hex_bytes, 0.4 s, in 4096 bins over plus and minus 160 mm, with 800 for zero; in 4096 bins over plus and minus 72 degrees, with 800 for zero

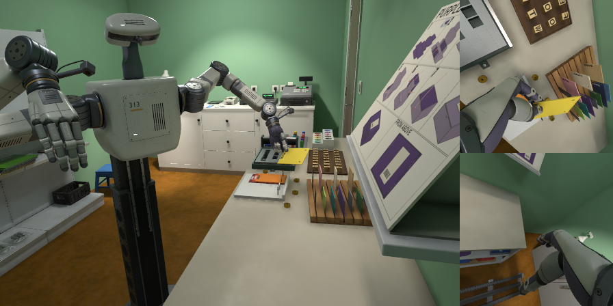R -330 176 596, 0 100 0, 64 0 -77, 96, tips 15 -12 123, 21 106 124, 4 106 125, -13 107 122, -28 104 102. L 237 407 1319, 10 32 -94, -28 -90 -34, 0, tips 14 -41 125, 25 -52 126, 6 -54 125, -10 -42 56, -22 -42 51. Base. Camera 559, -1 29 96, 100 5 0

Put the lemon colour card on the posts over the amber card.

8008008008008008000008008008008008008008008008008008008008008008003A55ED6F7786921584FFF800800800800800800800800800800800800800800800800800800
